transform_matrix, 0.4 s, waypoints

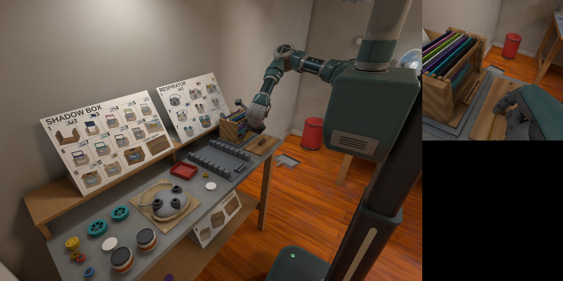R 465 -99 964, 43 -1 -90, -4 -100 -1, 52, tips 15 1 124, 15 91 126, 6 45 63, -10 42 56, -22 42 51. Base. Camera 24 702 1447, 56 -66 -50, -77 -63 -4
matrix: 0.904 -0.037 0.426 0.465 -0.038 -0.999 -0.006 -0.099 0.426 -0.011 -0.905 0.964; gripper: 0.052; thumb: 0.015 0.001 0.124; index: 0.015 0.091 0.126; middle: 0.006 0.045 0.063; ring: -0.010 0.042 0.056; little: -0.022 0.042 0.051
base: 0.000 0.000 0.000

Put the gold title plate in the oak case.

matrix: 0.903 -0.038 0.427 0.509 -0.037 -0.999 -0.010 -0.224 0.428 -0.007 -0.904 0.944; gripper: 0.037; thumb: 0.015 0.012 0.125; index: 0.015 0.080 0.126; ring: -0.011 0.042 0.057; little: -0.021 0.041 0.052
